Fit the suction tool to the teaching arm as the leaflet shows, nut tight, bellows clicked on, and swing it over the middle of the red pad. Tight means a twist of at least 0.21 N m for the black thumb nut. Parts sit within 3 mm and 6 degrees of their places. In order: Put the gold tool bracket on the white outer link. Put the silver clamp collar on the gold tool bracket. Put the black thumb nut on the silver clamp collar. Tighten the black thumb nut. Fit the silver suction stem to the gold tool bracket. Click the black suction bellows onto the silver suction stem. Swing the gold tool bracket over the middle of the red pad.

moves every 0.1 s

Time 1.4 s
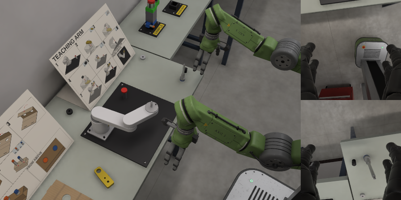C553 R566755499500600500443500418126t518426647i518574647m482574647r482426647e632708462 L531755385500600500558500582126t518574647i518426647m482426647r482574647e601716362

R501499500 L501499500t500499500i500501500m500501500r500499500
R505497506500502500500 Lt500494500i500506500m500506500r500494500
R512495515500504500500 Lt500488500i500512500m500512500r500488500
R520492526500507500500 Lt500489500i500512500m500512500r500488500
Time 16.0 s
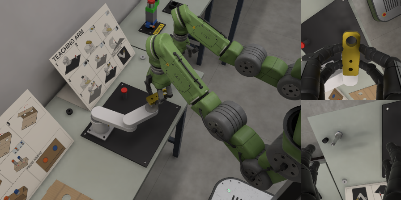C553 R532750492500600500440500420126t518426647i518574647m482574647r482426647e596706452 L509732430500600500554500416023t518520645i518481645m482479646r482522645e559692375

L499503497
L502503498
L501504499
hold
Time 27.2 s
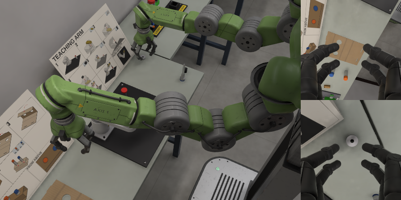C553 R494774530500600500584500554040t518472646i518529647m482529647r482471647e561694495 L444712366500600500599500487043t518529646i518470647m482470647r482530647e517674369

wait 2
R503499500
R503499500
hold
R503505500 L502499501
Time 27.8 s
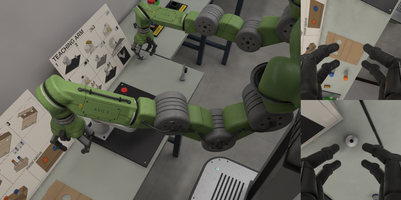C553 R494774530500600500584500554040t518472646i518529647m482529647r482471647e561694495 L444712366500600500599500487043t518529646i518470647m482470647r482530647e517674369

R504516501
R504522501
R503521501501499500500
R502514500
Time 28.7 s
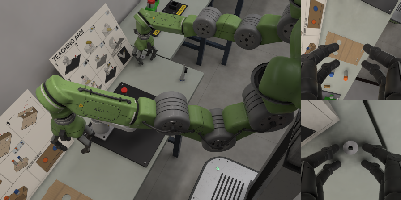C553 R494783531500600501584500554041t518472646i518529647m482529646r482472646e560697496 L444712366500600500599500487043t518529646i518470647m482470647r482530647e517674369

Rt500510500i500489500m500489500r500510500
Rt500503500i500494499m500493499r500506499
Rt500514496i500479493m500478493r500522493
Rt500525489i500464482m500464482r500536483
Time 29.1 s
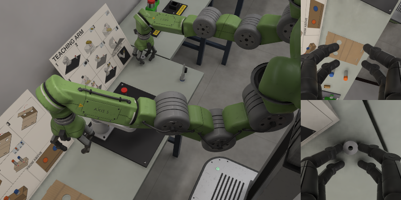C553 R494783531500600501584500554023t518479646i518519645m482518645r482482645e560697496 L444712366500600500599500487043t518529646i518470647m482470647r482530647e517674369

Rt500532483i500458474m500459475r500541475e502515500
R504494500t500530484i500461477m500474484r500526484e505517498 Le498499501
R504482500t500528486i500464480m500477487r500522487e507518497
R503472499t500525489i500467483m500480490r500519490e506506498
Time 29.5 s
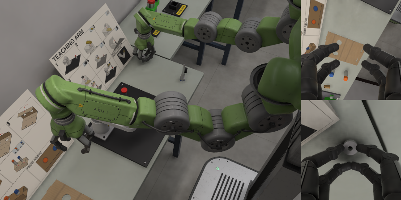C553 R495781531500600501584500555019t518482645i518517645m482505640r482495640e562703495 L444712366501600500599499487043t518529646i518470647m482470647r482530647e518673369

R502469499t500523490i500469485m500483491r500517491e501495499
R503477499t500521491i500471486m500485492r500516492
R503489499t500519493i500473488m500487494r500513494
Rt500517493i500475489m500490495r500511495
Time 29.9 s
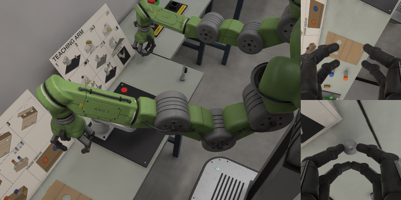C553 R495772531500600501584500555020t518482646i518518645m482505641r482494641e563702494 L444712366500600500599500487043t518529646i518470647m482470647r482530647e518673369

Rt500516494i500477491m500491496r500510496
Rt500514495i500480492m500494497r500507497
R502495493499503500500t500512496i500483494m500496499r500504499
R503489481500508500500t500511496i500485494m500498499r500503499
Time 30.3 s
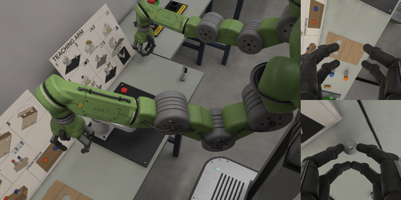C553 R495771530500600500585500553020t518481646i518518646m482506642r482494642e563702493 L444712366500600500599500487043t518529646i518470647m482470647r482530647e518673369

R504482465500513500500t500510497i500486496m500499500r500501500
R504477451500517500500t500509497i500488496m500501500r500499500
R504472444500520500500t500508497i500489496m500501500
R504471441499522500500t500507498i500490497m500502501r500498501
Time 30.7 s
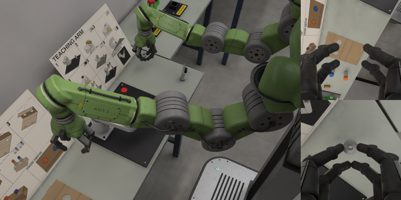C553 R496762512499600501595500533021t518481646i518518646m482508643r482493643e568708483 L444712366501600500599499487043t518529646i518470647m482470647r482530647e518673369

R503472442499522499500t500506498i500491497m500503501r500498501
R503472442499521499500m500502501
R503472442499520499500
R504471442499520499500m500501500r500499500
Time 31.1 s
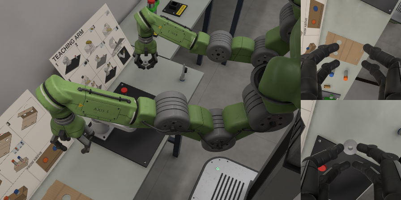C553 R497751488499600501600501503021t518481647i518518646m482510644r482491643e571708472 L444712366501600500599499487043t518529646i518470647m482470647r482530647e518673369

R504471442499520499500
R504471441499520500500
R503472441499520500500
R504471442499520499500t500508497i500489496m500498499r500502499
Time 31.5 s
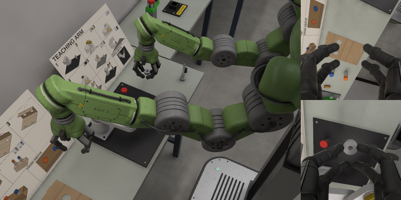C553 R498739463499600500597501474021t518481647i518518646m482510644r482490643e571703461 L444712366500600500599500487043t518529646i518470647m482470647r482530647e518673369

R504471442499519499500
R504471442499519500500t500509497m500497499
R504476443499519500500i500488496r500502500
R504482441499520500500r500501500
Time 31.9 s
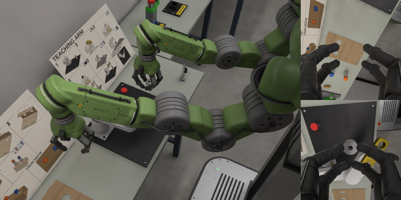C553 R499728439499600500585501448021t518481646i518518646m482508643r482492643e571694450 L444712366500600500599500487043t518529646i518470647m482470647r482530647e518673369

R504493449499517499500t500508497i500489496
R504505465499512499500m500501500r500499500
R503509482499507500500t500507498i500490497m500501501
R502506494
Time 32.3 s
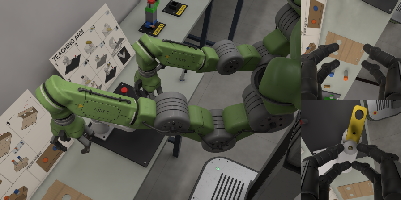C553 R500728423501600500574500433021t518481646i518518646m482508643r482492643e569693443 L444712366500600500599500487043t518529646i518470647m482470647r482530647e518673369

hold
hold
Ri500491497m500501500r500499501
Rt500506498i500492497m500502500r500498501
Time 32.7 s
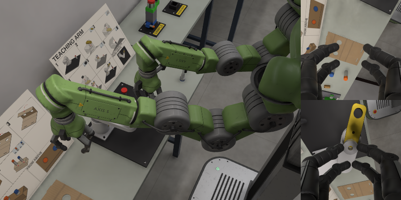C553 R500729423500600499574499432021t518481647i518518646m482509643r482492643e569694443 L444712366500600500599500487043t518529646i518470647m482470647r482530647e518673369

Ri500492498
R501499500r500498501
Ri500491497r500499500
Rt500507498i500490497m500499500r500501500e504487502
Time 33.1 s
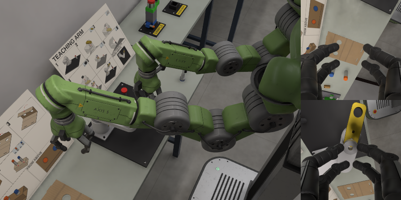C553 R500729422500600499574499432022t518481647i518519646m482511644r482490644e569694443 L444712366500600500599500487043t518529646i518470647m482470647r482530647e518673369

hold
hold
R503504501
R504509501t500506498i500492497m500501500r500499500
R504509501t500505498i500493498m500502501r500498500e501506500
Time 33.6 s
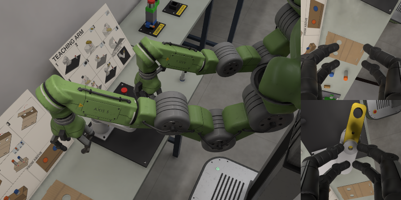C553 R500731422500600499574499432022t518481647i518519646m482510643r482491644e570696443 L444712366500600500599500487043t518529646i518470647m482470647r482530647e518673369

R503505500t500504498i500494498m500503501r500497501e500502500
R502504500
R502504500t500506498i500491497m500499500r500501500
Rt500509497i500487496m500494498r500506498
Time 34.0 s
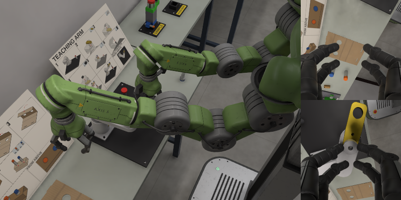C553 R500733422500600499574499432022t518481646i518519646m482512644r482488645e570697443 L444712366500600500599500487043t518529646i518470647m482470647r482530647e518673369

Rt500511496i500484494m500491496r500509496
Rm500493497r500506497
Ri500485495m500497499r500503499
R502500501t500510497i500487496m500499500r500501500
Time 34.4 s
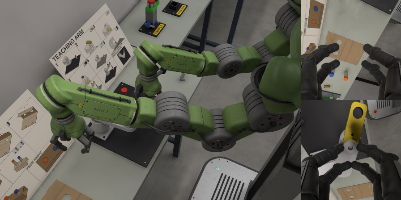C553 R500733422500600499574499432021t518481646i518518646m482507642r482493643e570697443 L444712366500600500599500487043t518529646i518470647m482470647r482530647e518673369

R502505501t500509497i500488496r500500501
R502509501m500500501
R502509501t500507498i500490497m500502501r500499501
R501506500t500506498i500491497m500503501r500498500
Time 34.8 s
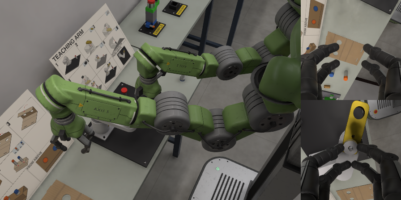C553 R500737423500600499574499432021t518481646i518518647m482508644r482492644e571700443 L444712366500600500599500487043t518529646i518470647m482470647r482530647e518673369

R502503500t500505499i500492498m500504501r500496501
Rt500505499i500494498m500504501r500495501
hold
Rr500499500
Rt500504499i500495499
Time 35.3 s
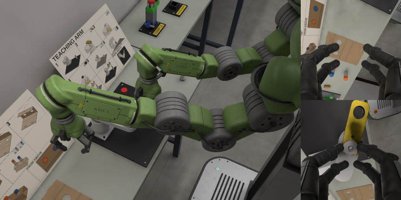C553 R500737422500600500574499432023t518480647i518519647m482512644r482488644e571701443 L444712366500600500599500487043t518529646i518470647m482470647r482530647e518673369

Rt500501500i500498500m500499500
Rt500499500i500501500m500499500
Rt500499500i500501500m500501500r500499500
Rt500498500i500502500m500503500r500498500
Rt500498500i500503500m500504500r500497500
Rt500494500i500507501m500508501r500492501
Ri500509500m500510501r500489501
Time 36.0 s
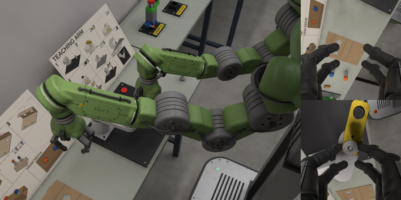C553 R500737422500600499574499432029t518476647i518522646m482516645r482485645e571701443 L444712366500600500599500487043t518529646i518470647m482470647r482530647e518673369

Rt500497499i500506500m500509501r500490501
Ri500502500m500507501r500493501
Rm500504501
Rr500498501
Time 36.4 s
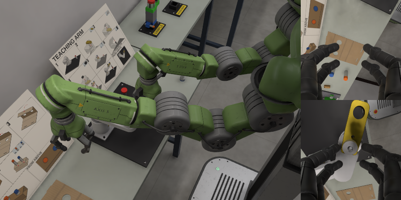C553 R500737422500600499574499432037t518473646i518527647m482526646r482474646e571701443 L444712366500600500599500487043t518529646i518470647m482470647r482530647e518673369

hold
hold
R501486501 Lm500501500r500499500
R501473505500501500500
R501470524500505500500
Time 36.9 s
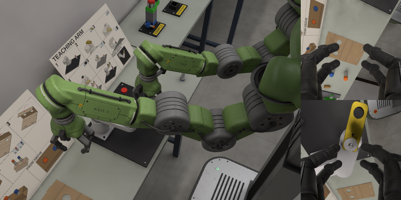C553 R500732423500600499573500432037t518473646i518527647m482526646r482474647e570696443 L444712366500600500599500487043t518529646i518470647m482470647r482529647e518673369

R502477544500510500500
R505487558500513500500
R509495562500513500500
R512499562500514500500
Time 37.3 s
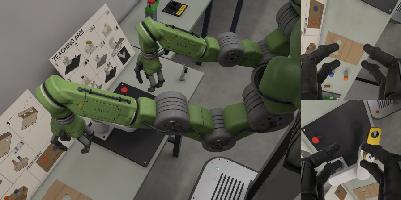C553 R501726444499600499561499421037t518473646i518527647m482526646r482474647e573692453 L444712366500600500599500487043t518529646i518470647m482471647r482529647e518673369

R513500561500514500500
R513501560501514499500
R514501560501514499500
R516501560501514500500
